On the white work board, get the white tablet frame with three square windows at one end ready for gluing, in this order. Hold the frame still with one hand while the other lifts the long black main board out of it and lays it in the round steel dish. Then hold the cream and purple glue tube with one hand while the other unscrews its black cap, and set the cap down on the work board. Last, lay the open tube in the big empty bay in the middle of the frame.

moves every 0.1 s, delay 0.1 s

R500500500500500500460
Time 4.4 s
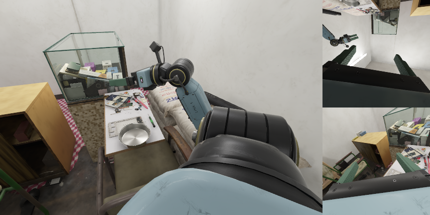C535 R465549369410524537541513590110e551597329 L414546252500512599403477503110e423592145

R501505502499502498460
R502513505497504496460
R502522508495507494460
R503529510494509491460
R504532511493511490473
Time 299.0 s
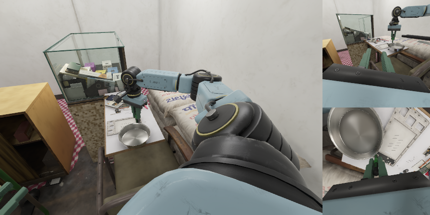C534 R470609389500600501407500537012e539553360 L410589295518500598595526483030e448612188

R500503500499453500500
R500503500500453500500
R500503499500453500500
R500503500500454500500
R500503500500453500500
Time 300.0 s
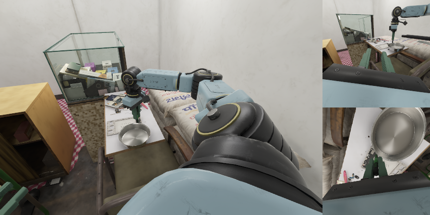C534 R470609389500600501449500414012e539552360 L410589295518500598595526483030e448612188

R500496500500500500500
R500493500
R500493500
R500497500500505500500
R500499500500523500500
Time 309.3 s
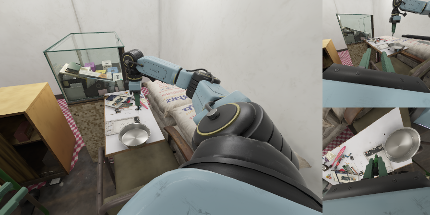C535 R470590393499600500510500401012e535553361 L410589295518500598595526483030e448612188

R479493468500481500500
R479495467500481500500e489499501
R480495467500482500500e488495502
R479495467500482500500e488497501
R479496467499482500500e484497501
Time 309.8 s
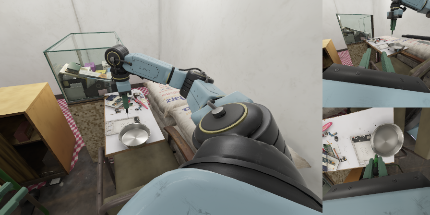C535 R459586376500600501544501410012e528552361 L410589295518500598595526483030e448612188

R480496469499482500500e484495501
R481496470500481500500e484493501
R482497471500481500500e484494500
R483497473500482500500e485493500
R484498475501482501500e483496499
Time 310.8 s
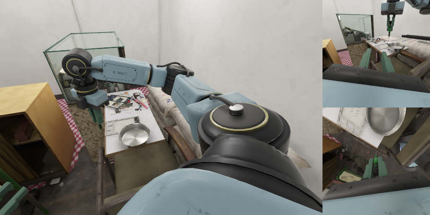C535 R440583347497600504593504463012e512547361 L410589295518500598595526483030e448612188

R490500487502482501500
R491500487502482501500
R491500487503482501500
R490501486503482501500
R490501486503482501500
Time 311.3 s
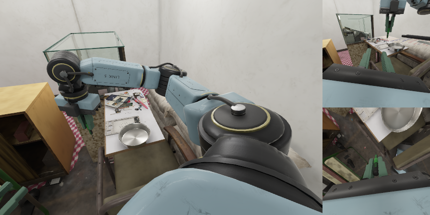C535 R435583340494600507600506497012e506548359 L410588295518500598595526483030e448612188

R491500486502482501500
R491500487502482501500
R490500487503482501500
R490500486503482502500
R490500486502482502500
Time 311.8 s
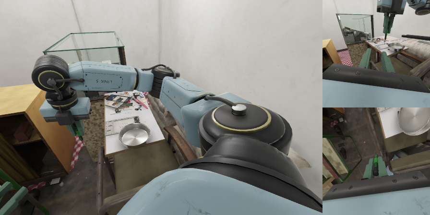C535 R430583333490599510596507528012e501548358 L410588295518500598595526483030e448612188

R491501486502482501500
R491501486503482501500
R490500486503482501500
R490500486502482501500
R490500486502482501500
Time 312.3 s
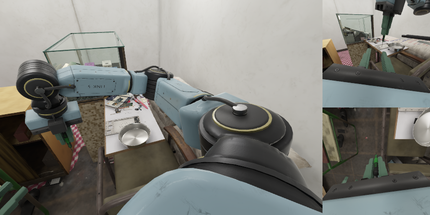C535 R425583325484598510580507559012e495549356 L410588295518500598595526483030e448612188

R491500486503482501500
R491500486503481501500
R490501486503482501500
R490500486502482501500
R490500486502482501500
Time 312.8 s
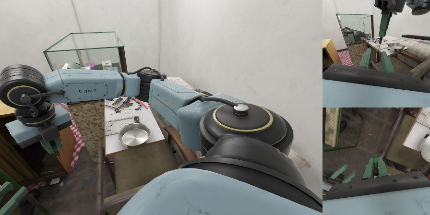C535 R419584317480598508555504583012e490549353 L410588295518500598595526483030e448612188

R491500486502482502500
R491501486503483502500
R492500487503484501500
R493500489502487501500
R495500493501491501500
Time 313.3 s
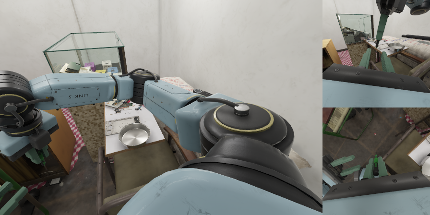C535 R415584310475597506525501597012e486548351 L410588295518500598595526483030e448612188

R498500496500495500500
hold
R500500500
hold
L500500502
L502500511
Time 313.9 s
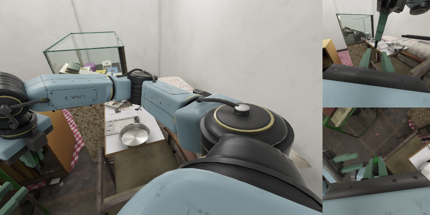C535 R414584309475597505519500598012e485548350 L410589295518500598595526483030e448612188

L504500521
L505500528
L506499531
L505500528
L503500521
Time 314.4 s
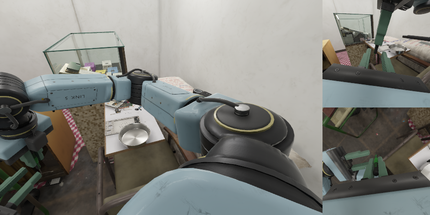C535 R414584309475597505519500598012e485548350 L412588308518499598595526482030e447609198

L501500511
hold
L501500500
L501500500500500500470
hold
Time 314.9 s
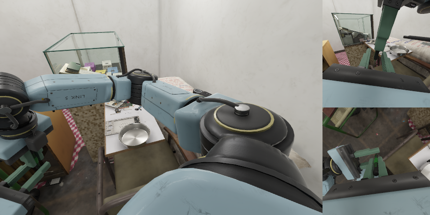C535 R414584309475597505519500598012e485548350 L413588312518499598595526482030e447608200

hold
hold
hold
hold
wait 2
R499500500500500500510
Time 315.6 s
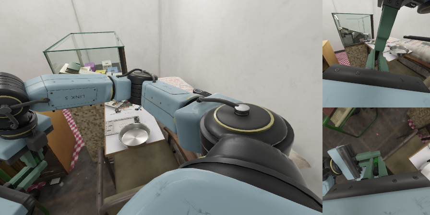C535 R414584309475597504519501598012e485549350 L413588312518499598595526483009e447608200

R499500500500500500508
hold
hold
L499500500500499503500
L497499500501499507500
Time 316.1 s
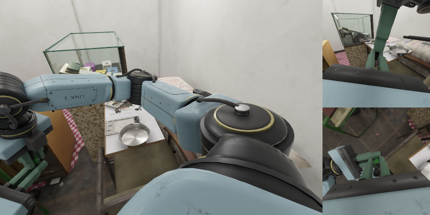C535 R413584309475597504519501598020e485548350 L413588312518500598594529483009e447608200

L497499500502500512500
L496498500503501516500
L496498501504500517500
L496498501504500518500
L496498501503500519500
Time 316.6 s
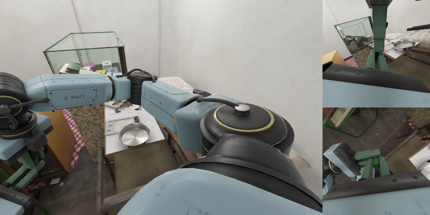C535 R414584309475597504519501598020e485548350 L411587313518499598583554485009e444607200

L495498500503500519500
L495498500503500518500e497497502
L496498501503500518500
L497498502503500518500
L496499501503500518500
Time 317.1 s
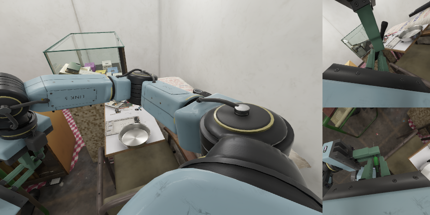C535 R413584309475597504519501598020e485549350 L409587313518500598559580489009e441606200

L496498500504500518500
L496498500504500517500
L496498501503500515500
L497499501502500512500
L498500500501500507500
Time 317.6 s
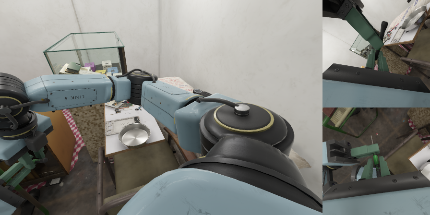C535 R414584309475597504519501598020e485549350 L407586313518500598532594494009e439605200

hold
hold
R500500500500500500480 L500500500
hold
hold
hold
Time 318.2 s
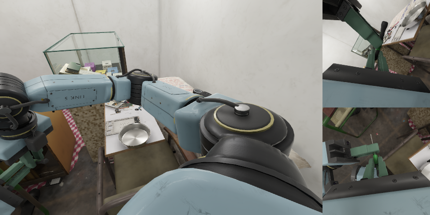C535 R414584309475597505519500598012e485549350 L407586313518500598530595494009e439604200

hold
hold
L500500500500500500520
hold
hold
hold
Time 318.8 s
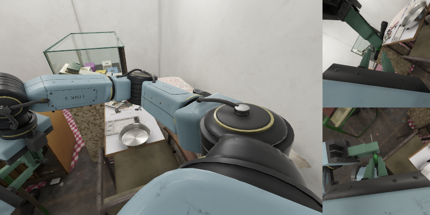C535 R413584309475597504519500598011e485549350 L407586313518500598530595494029e439604200

L499500493
L497500482
R504500506 L495500471
R509500517 L494499465
R517501529501502501500 L494499466
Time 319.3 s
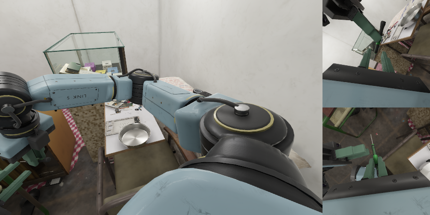C535 R415584312475597505519500598012e488549352 L405586302518500598531595494029e438607191

R524503537502506502500 L495499473e502505481
R529504541502510503500 L497500482e503503489
R532505541502513503500
R534506541503514503500
R534507541503514503500 L500500500
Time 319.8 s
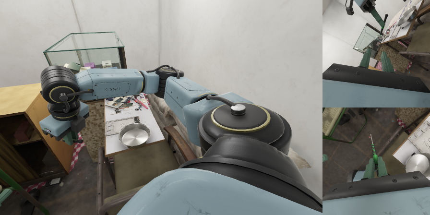C535 R431587334471595514538498593012e512548360 L403586294518500598531595494029e439609185

R534506542503515503500
R534506541503515503500
R535506541504514503500
R534506541504514503500
R534506541503515504500
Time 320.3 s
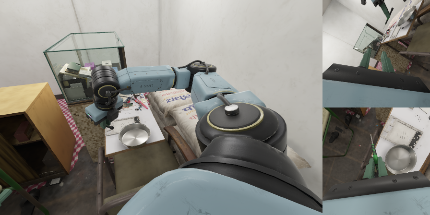C535 R450590356471592528561495579011e538544362 L403586294518500598531595494029e439609185

R534506542503515504500
R535506541503514503500
R535506541503514503500
R535506542503515504500
R535506541503515504500
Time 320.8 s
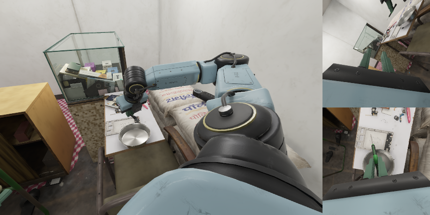C535 R469593379474588540581497559011e558536356 L403586294518500598531595495029e439609185

R534510539504514503500e522491491
R532517538504513503500
R528526534503512503500
R523537526502510502500
R514543516501506501500
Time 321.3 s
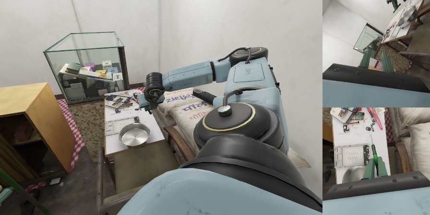C535 R486605398480584550592499538011e564533353 L403586294518500598530595495029e439609185

R507547508
R503541503500501500500
R501532500
R500521499
hold
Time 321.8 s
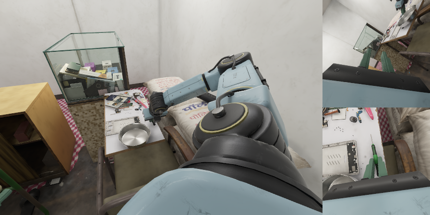C535 R488625400481584551593499536011e559538356 L403586294518500598530595494029e439609185

hold
hold
R500500500
hold
R500502500
R500503500
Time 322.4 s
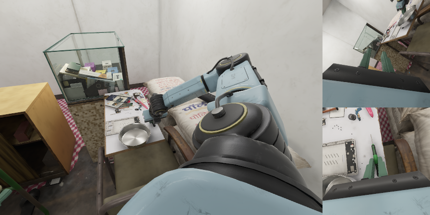C535 R488625400481584551593499536011e559538356 L403586294518500598531595495029e439609185

R500503500
R500503500
R500503500
R500500500
hold
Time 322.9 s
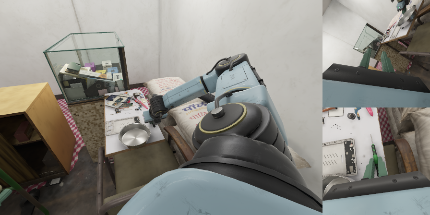C535 R488626400481584551593499536011e558539356 L403586294518500598531595495029e439609185

hold
hold
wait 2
R500500500500500500510
hold
hold
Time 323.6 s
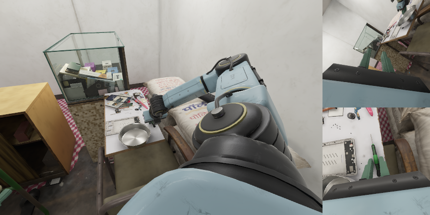C535 R488626400481584551593499536021e558539356 L403586294518500598531595495029e439609185

hold
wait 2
R501489497
R499479494501500500533
R486480495500502500500
R471487499500504501500
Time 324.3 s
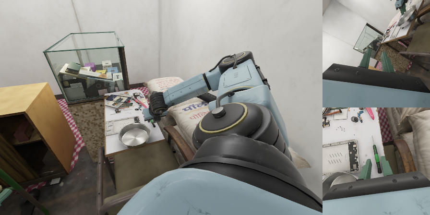C534 R485620399482584552594499535043e559537356 L403585294518500598530595495029e439609185

R463495503500504501500
R462500504500504500500
R468502504500504500500
R477502503
R488500501500501500500
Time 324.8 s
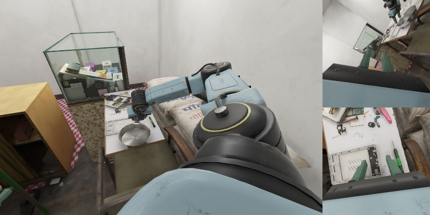C535 R468619400485584552596500528054e546546360 L403586294518500598531595494029e439608185

hold
hold
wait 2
R500501500
R501501500
hold
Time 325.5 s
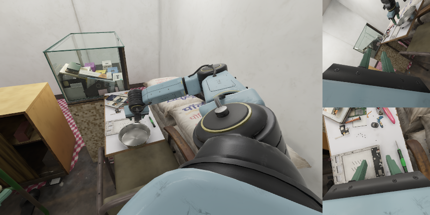C535 R467619400485584553596500528054e544547360 L403586294518500598531595495029e439609185

hold
hold
R499506504
R499512506
R498514506
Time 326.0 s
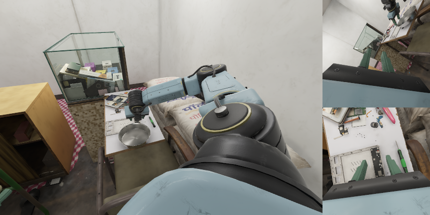C535 R467622402485584552596500528054e544548360 L403586294518500598531595494029e439609185

R498511506
R499506503
hold
R500500500
hold
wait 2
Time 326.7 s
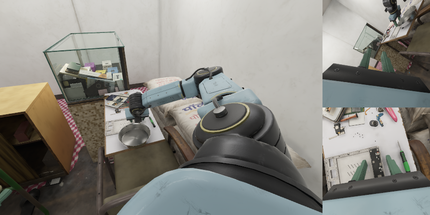C535 R467625403485584553596500528054e542549360 L403586294518500598531595495029e439609185

hold
R499499500
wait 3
R500501500
R500503500
R500504500
R500503500
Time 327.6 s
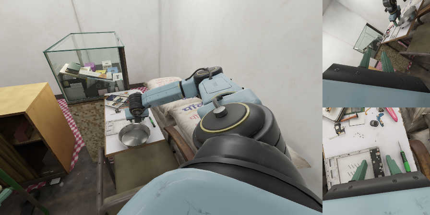C535 R467625403485584553596500528054e542549360 L403586294518500598531595495029e439609185

R500503500
R500504500
R500500500
hold
hold
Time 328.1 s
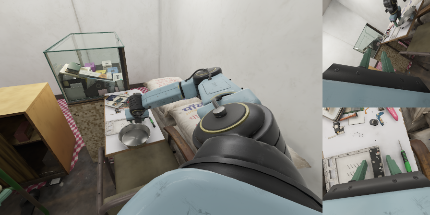C535 R467626403485584553596500528054e542550360 L403586294518500598531595495029e439609185

hold
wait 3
R500500500500500501460
R500500500500500501460
R500500500500500500460
R500500500500500500464
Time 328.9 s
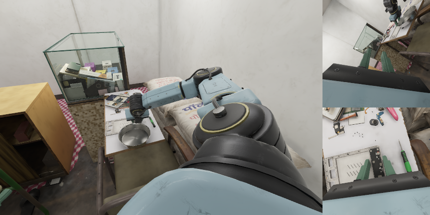C535 R466626403484584553596501528035e542550360 L403586294518500598530595495029e439609185

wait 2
R500495501
R499490504
R497485510
R496482515
R496476512
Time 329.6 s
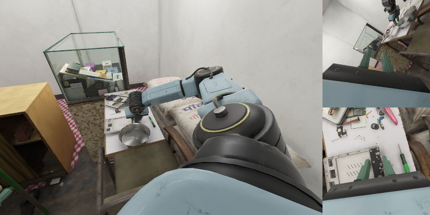C535 R466621406484584552596500528035e542548360 L403586294518500598531595495029e439609185

R497470507 L500500500500499500503
R500463503 L502501497500496503500
R499457499 L504502495500493506500
R495459487 L506503494499489508500
R491466474 L507504493499486509500
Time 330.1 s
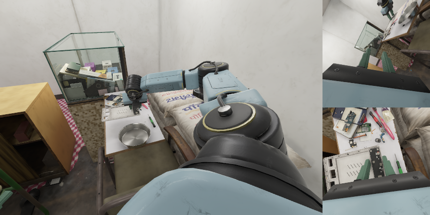C535 R465602408484584553596501528035e544543360 L404586292510501599525597496032e444611181

R487480462 L508504491500485510500
R484491456 L507503490500485510500
R482496453 L507503491500486510500
R483497453 L506503492500487510500
R483497452e478505503 L505502493499489508500
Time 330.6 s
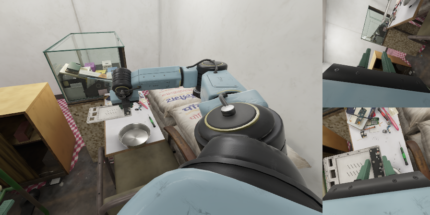C535 R456594383484583553596501528035e539545361 L408588287480501598505600500032e461616177

R483497452 L504501495499492505500
R482496453500500499500 L502501497500495503500
R482497453
R482497453
R483496453
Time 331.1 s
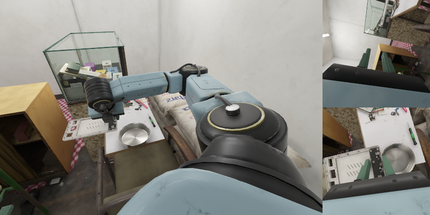C535 R447592360485584553596500527035e521549361 L409588285472500596500600500032e468617178

R483496453e458505493
R483497452e456494492
R483497453e454485490
R483496453e453481487
R484496455e455476485
